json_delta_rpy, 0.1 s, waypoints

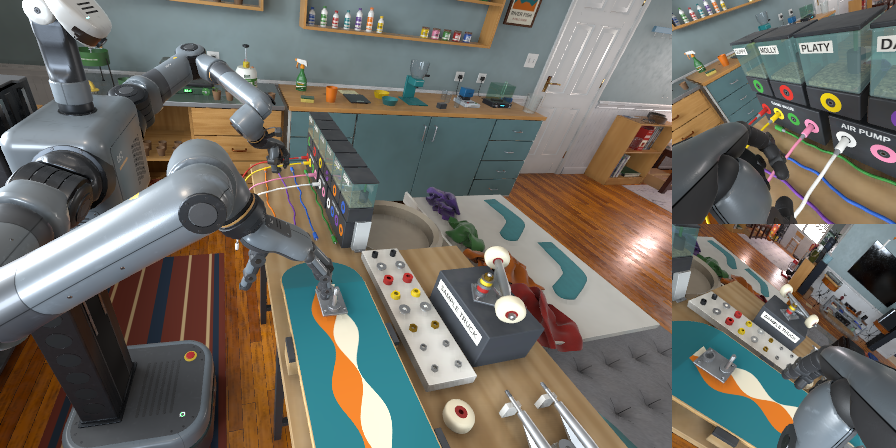R 444 -421 1175, 0 -1 -100, 100 0 0, 96, tips 17 -13 122, 29 106 123, 6 107 125, -18 107 121. L 499 233 1042, 27 -14 -95, -42 -91 2, 7, tips 17 -30 108, 25 -63 109, 6 -44 75, -13 -40 67. Base. Camera 393 -825 1570, 24 79 -56, 97 -21 12

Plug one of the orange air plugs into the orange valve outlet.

{"right": {"position": {"x": 0.7, "y": 0.7, "z": -0.2}, "rotation": {"roll": 0.3, "pitch": -0.1, "yaw": 0.0}, "thumb": {"thumb_x": 0.0, "thumb_y": 0.1, "thumb_z": 0.0}}, "left": {"position": {"x": -9.1, "y": -108.6, "z": -16.9}, "rotation": {"roll": 4.3, "pitch": 6.4, "yaw": -21.0}, "grip": 0.08, "thumb": {"thumb_x": -0.1, "thumb_y": -0.1, "thumb_z": 0.1}, "index": {"index_x": 0.0, "index_y": -0.3, "index_z": 0.1}, "middle": {"middle_x": 0.0, "middle_y": -0.6, "middle_z": -0.4}, "ring": {"ring_x": 0.1, "ring_y": -0.3, "ring_z": 0.2}}}
